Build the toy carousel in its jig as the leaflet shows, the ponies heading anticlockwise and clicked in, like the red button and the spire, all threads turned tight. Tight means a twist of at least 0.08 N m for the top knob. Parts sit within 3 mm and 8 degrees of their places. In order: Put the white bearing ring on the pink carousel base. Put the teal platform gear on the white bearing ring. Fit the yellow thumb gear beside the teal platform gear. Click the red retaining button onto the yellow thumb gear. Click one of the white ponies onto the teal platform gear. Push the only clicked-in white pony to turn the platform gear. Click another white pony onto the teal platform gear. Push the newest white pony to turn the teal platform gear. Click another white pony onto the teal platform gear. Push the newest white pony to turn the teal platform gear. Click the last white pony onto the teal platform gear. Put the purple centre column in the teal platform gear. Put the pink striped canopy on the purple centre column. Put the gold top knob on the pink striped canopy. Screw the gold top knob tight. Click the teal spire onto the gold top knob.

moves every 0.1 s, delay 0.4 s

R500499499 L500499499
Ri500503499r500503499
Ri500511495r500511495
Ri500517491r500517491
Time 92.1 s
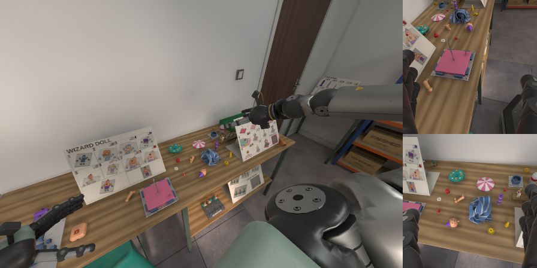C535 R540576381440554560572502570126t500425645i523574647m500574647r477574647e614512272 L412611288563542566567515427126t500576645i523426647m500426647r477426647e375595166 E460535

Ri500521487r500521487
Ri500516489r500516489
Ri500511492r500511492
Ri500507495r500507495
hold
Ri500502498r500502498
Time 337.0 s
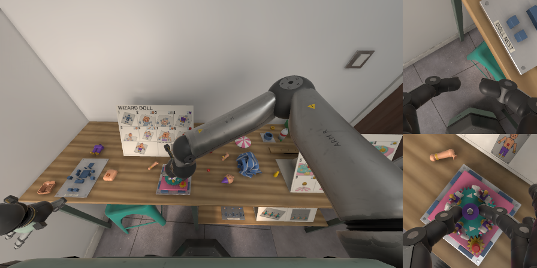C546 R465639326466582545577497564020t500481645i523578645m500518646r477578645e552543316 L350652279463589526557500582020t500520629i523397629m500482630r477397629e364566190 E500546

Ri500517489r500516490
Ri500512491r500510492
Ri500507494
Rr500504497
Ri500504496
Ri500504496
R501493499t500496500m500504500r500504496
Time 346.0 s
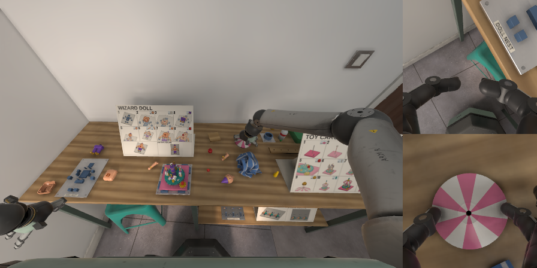C546 R567662390508589545598500481075t500454644i523581644m500547647r477582643e599558306 L349652279463589526557500582020t500520629i523397629m500482630r477397629e363566190 E500546

R501492499e499493501
R501484499t500531495i500499501m500455488r500498501
R500480500
R501482499
R501489499
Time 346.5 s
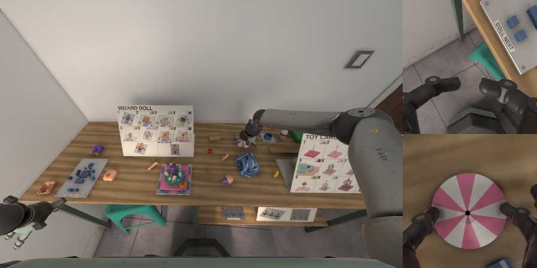C546 R567661389509589544598500481076t500452645i523579644m500545647r477579645e599557306 L349652279463589526557500582020t500520629i523397629m500482630r477397629e363566189 E500546

hold
hold
hold
hold
R501488498
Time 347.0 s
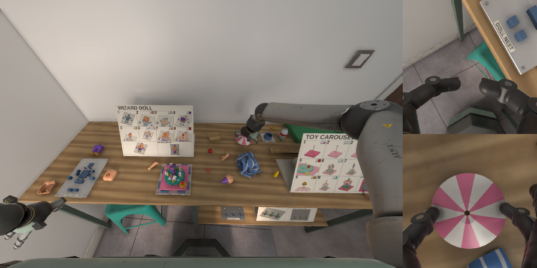C546 R567654390509589544598500481076t500452646i523578645m500545647r477578645e600553306 L349652279463589526557500582020t500520629i523397629m500482630r477397629e364566189 E500546

R500476496
R498467491
R496464484500499500500
R494464476500498500500
R491468468499497500500
R488473461499497500500
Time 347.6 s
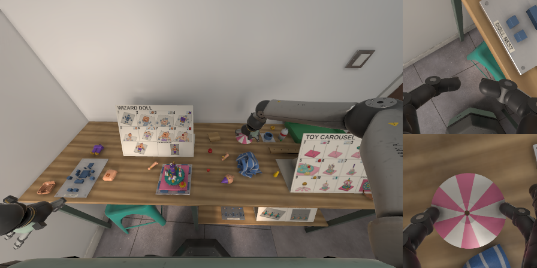C546 R566648388509589544598500481076t500452646i523578645m500545647r477578645e602548304 L349652279463589526557500582020t500520629i523397629m500482630r477397629e364566189 E500546

R485477457500497500500
R481480456500496500500e509486490
R477483457499494501500e504485493
R471486460499493501500
R466489463499491500500
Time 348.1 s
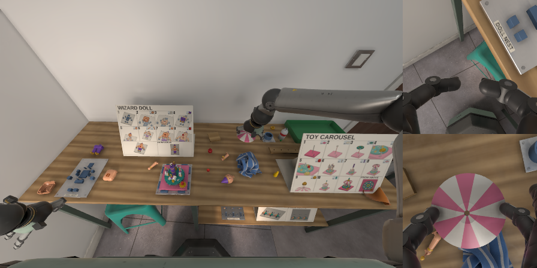C546 R561630372507589545599500486076t500452646i523578645m500545647r477578645e611538297 L349652279463589526557500582020t500520629i523397629m500482630r477397629e363566189 E500546

R460492468499490500500
R457495471499490500500
R454497475499489500500
R454499478499488501500e471494516
R453500478499488501500
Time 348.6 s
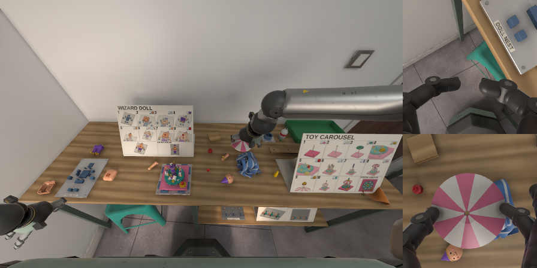C546 R545623351500589545600500499076t500452646i523578645m500545647r477578645e609532297 L349652279463589526557500582020t500520629i523397629m500482630r477397629e363566190 E500546

R455499479500488501500
R454499479500488501500
R453499479499488501500
R454499479499488500500
R454499478500489500500e459497510
